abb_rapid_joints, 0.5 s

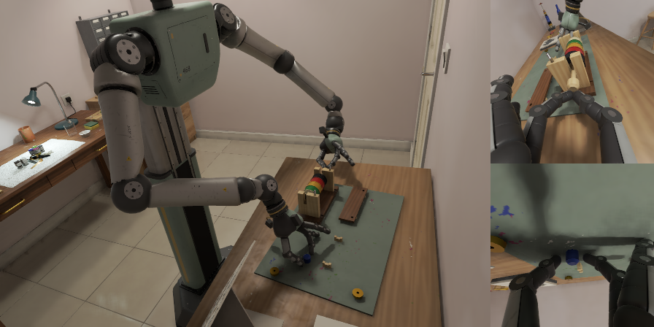R joints 23 37 -64 96 -9 -65 -3, 536 -185 25, 53 -13 -84, 23 97 -1, 34, tips 0 -27 145, 23 98 133, 0 25 146, -23 102 129. L joints 29 50 -62 63 -43 51 72, 473 224 75, 15 -93 -33, -91 0 -42, 0, tips 0 9 145, 23 -91 138, 0 -5 146, -23 -91 138. Torso joints 891. Base. Camera 814 -811 762, -49 71 -51, 86 49 -15
T_ROB_R: MoveAbsJ [22.9,36.6,-63.5,95.7,-9.1,-65.3,-2.5], vmax, fine, tool0;
T_ROB_R: g_MoveTo 33.7;
T_ROB_R: Set_thumb [0.0,-26.8,145.1];
T_ROB_R: Set_index [23.0,98.0,133.2];
T_ROB_R: Set_middle [0.0,24.6,146.3];
T_ROB_R: Set_ring [-23.0,102.5,128.9];
T_ROB_L: MoveAbsJ [28.7,49.9,-61.9,63.3,-43.1,50.6,72.4], vmax, fine, tool0;
T_ROB_L: g_MoveTo 0.0;
T_ROB_L: Set_thumb [0.0,9.2,144.5];
T_ROB_L: Set_index [23.0,-90.8,137.7];
T_ROB_L: Set_middle [0.0,-5.1,146.3];
T_ROB_L: Set_ring [-23.0,-90.8,138.3];
Set_torso [891.2];
Set_base [0.0,0.0,0.0];

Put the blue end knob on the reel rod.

T_ROB_R: MoveAbsJ [22.8,36.7,-63.4,95.8,-9.2,-65.3,-2.5], vmax, fine, tool0;
T_ROB_R: g_MoveTo 15.8;
T_ROB_R: Set_thumb [0.0,-15.9,145.1];
T_ROB_R: Set_index [23.0,102.7,128.6];
T_ROB_R: Set_middle [0.0,14.6,146.3];
T_ROB_R: Set_ring [-23.0,102.6,128.8];
T_ROB_L: MoveAbsJ [27.9,49.6,-60.9,64.7,-42.7,49.1,73.0], vmax, fine, tool0;
T_ROB_L: Set_thumb [0.0,6.4,143.6];
T_ROB_L: Set_index [23.0,-91.2,137.8];
T_ROB_L: Set_middle [0.0,-0.2,144.2];
T_ROB_L: Set_ring [-23.0,-90.3,137.8];
